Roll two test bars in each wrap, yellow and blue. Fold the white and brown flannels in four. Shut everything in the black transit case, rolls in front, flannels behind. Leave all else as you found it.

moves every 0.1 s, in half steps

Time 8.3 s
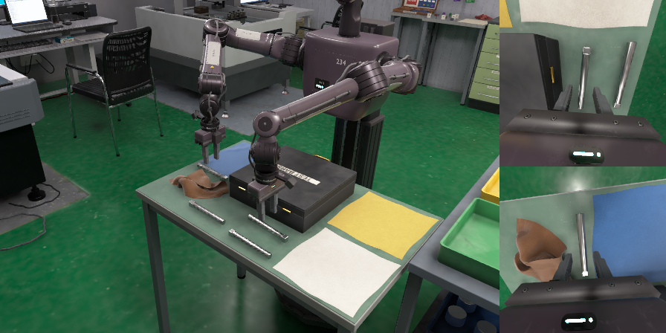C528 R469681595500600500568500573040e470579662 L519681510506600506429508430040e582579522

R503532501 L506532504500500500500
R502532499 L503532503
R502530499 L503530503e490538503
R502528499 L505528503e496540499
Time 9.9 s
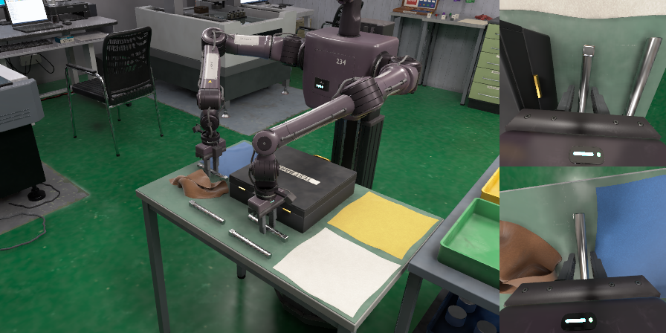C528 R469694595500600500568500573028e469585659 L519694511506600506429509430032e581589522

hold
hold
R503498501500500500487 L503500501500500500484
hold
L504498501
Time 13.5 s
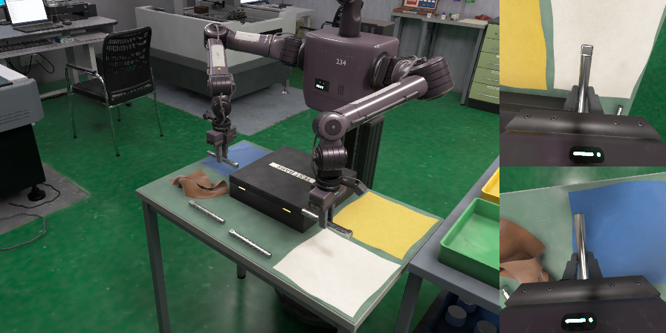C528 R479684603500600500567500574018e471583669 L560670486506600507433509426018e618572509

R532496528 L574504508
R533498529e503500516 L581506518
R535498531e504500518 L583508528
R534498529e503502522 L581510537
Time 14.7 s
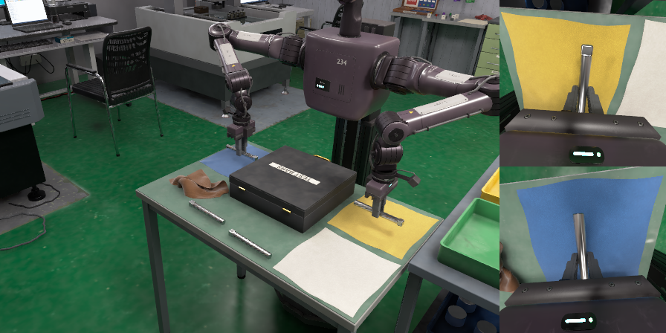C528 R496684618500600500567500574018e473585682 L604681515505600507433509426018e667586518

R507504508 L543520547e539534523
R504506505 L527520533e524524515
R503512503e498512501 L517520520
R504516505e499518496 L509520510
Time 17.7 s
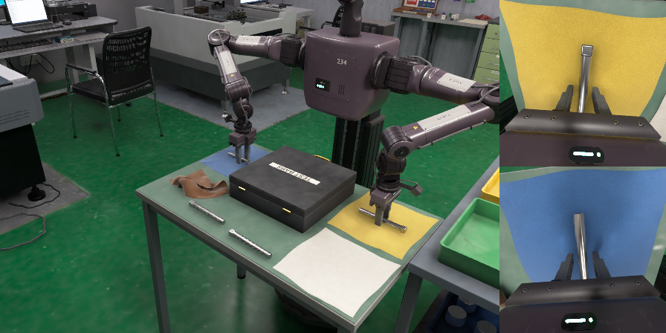C528 R497693620500600500567500574036e473592682 L610693523506600507433509426036e672592521

R501496502 L500496500
R501490502 L500490500
R500482500 L499482498498500501500
R497474499 L499474498
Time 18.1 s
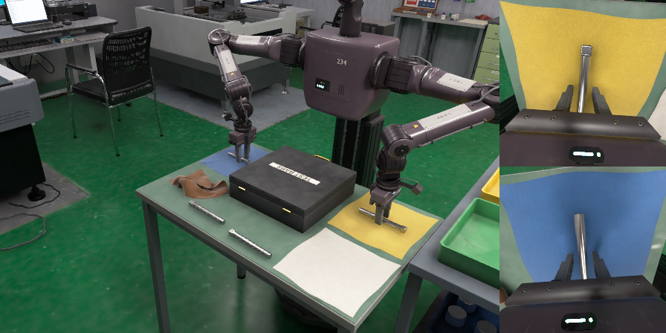C528 R497691620500600500567500574036e473591683 L610691522506600506433508426036e673592522

R497468497 L497468497498500501500
R497466497 L497464497499500503500
R496466495 L494464496497500503500
R494466494 L494466494
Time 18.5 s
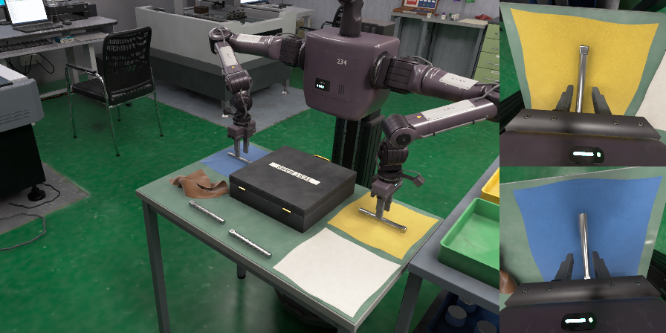C528 R496684619500600500567500574036e474589684 L609684521504600505433506426036e675592524

R493468492 L491470492498500501500
R489472487 L486472488499500503500
R484472478 L479472480499500503500
R479472469 L467472471
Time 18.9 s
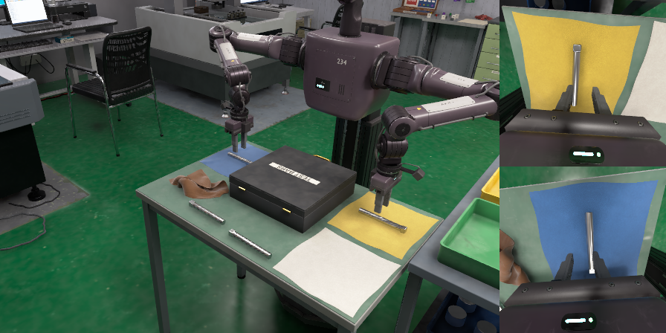C528 R493678615500600500567500574036e473587682 L605678518503600503433504426036e674591523

R474472458 L459472463496500501500
R472474452498500501500e491476459 L451472459
R470474447e494462447 L445474455499500503500
R467474443e494464447 L442474451497500503500
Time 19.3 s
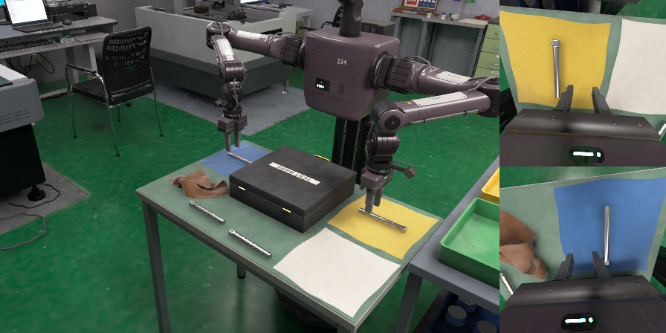C528 R487672605500600499567500574036e472581673 L595672509502600502433503426036e664586516

R466476441e495476445 L442478451497500503500
R468480441499500503500e497480444 L439480453497500503500e436466477
R469486443e502472441 L439484454e432466478
R471490444e504472442 L442488458497500503500e438474482
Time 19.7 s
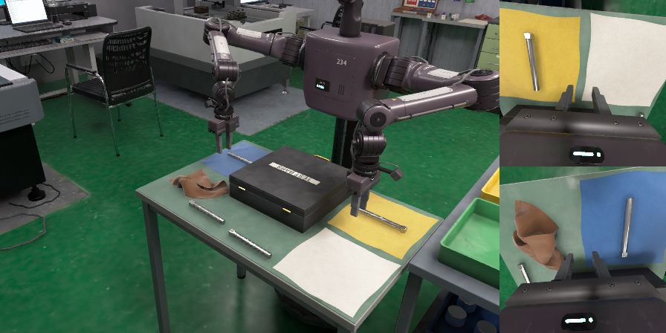C528 R480668591499600499567501574036e471576661 L581668498500600500433500426036e651580511

R475494443498500501500e503484444 L442494464497500503500
R479496442 L440496469497500503500
R480500437 L433500475497500503500
R482502430498500501500 L422504481495500504500
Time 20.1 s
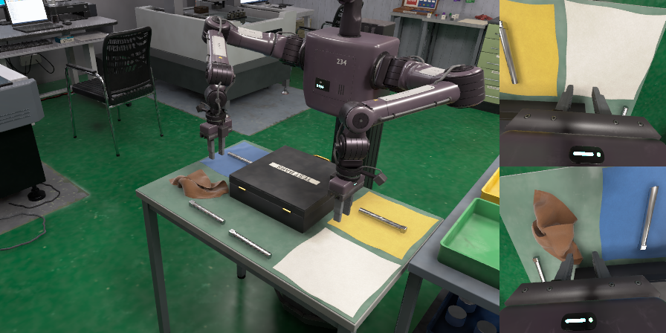C528 R474667578499600499567502574036e472574649 L567667490498600499433498426036e637577509

R484504425497500503500 L413504486
R488504424 L409506491497500503500
R489506421 L404506495495500504500
R491506421 L405508497495502504500
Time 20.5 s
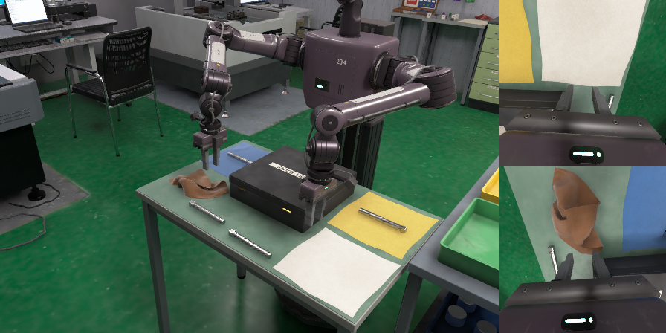C528 R471669560498600498567503574036e476575633 L547669487496600496433494426036e618578508

R494506424497500503500e535510419 L406508501497502503500e402508517
R496508428 L409510504497500503500e403508525
R498508434 L414508507497500503500
R498510442 L423510508497500503500
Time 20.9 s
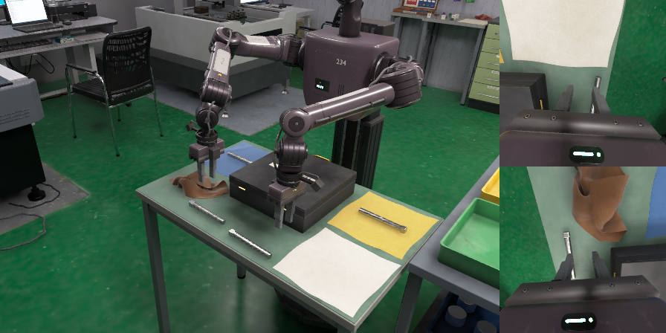C528 R470671544497600497567504574036e483578617 L526672488494600494433492426036e599580513

R499510450498500501500 L435512508497500503500
R503510463 L448514508
R504514473 L459514509
R503522482 L468520512
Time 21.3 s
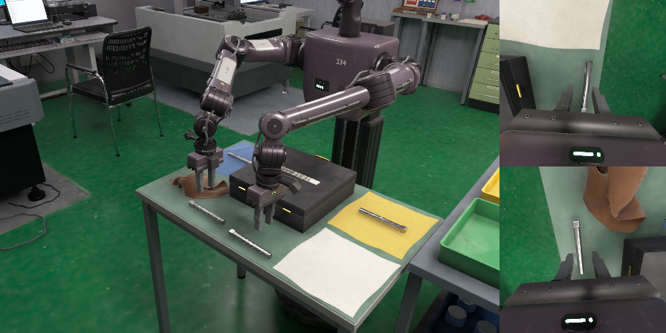C528 R470674534497600497567505574036e490582607 L514675489493600493433490427036e586584519

R502528487 L474526510
R505536488 L478534511
R505540490 L482536510
R504540494 L484536509
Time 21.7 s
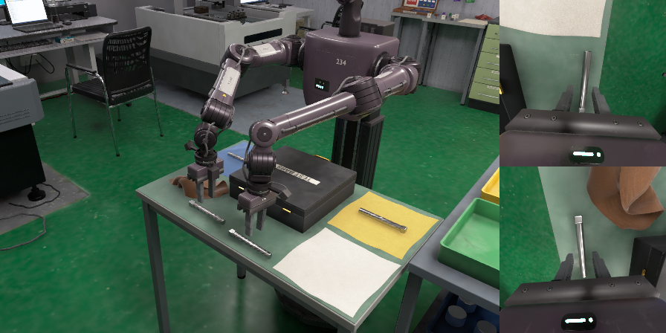C528 R470682531497600497567505574036e494588602 L508682491493600493433490426036e579590523

R503532497 L487528506
R502524499 L494520506
R503514501 L498510507
L501502504
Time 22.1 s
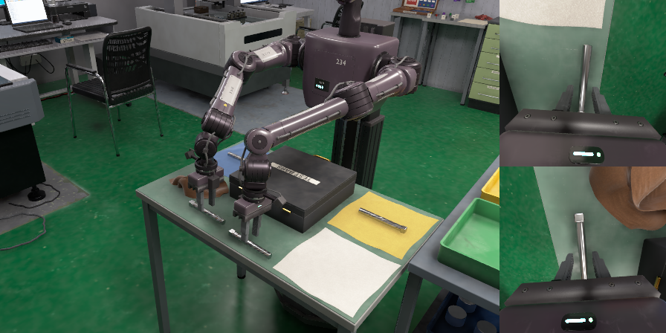C528 R470688530497600496567505574036e496593600 L505688492493600493433490427036e576594526

hold
hold
hold
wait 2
R504498507 L508498504
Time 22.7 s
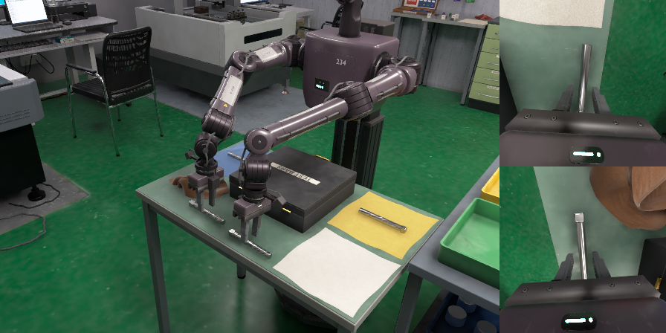C528 R470688530497600496567505574036e496593600 L506688492493599493433490427036e575594527

hold
hold
hold
R501504504 L503506503
R501512504 L503512503
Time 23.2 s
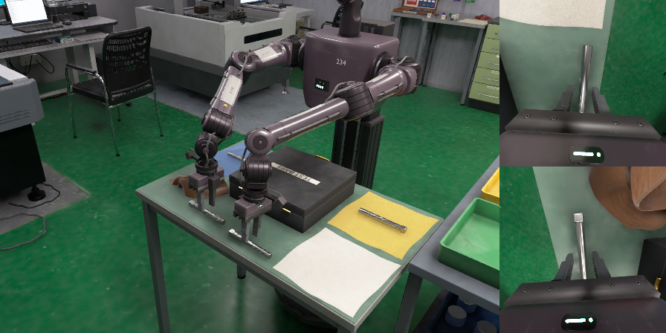C528 R470688530497600496567505574036e496593600 L506688492493599493433490426036e576594526

R503516501 L503516503
R503516501 L503514501
R503514501 L503514501
R501512504 L503512503
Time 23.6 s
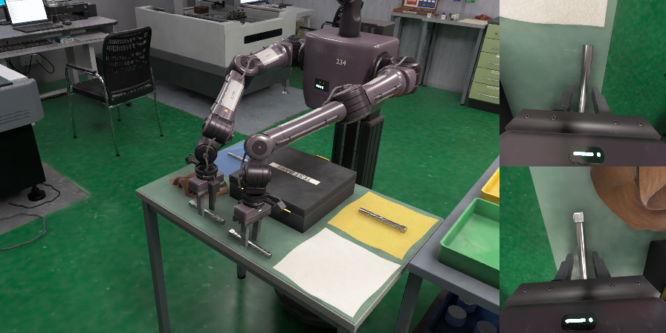C528 R470692529497600496567505574036e498596599 L506692491493599493433490426036e574597528

R501508504 L505510503
R501506504 L505504503
L503500503
R504500505
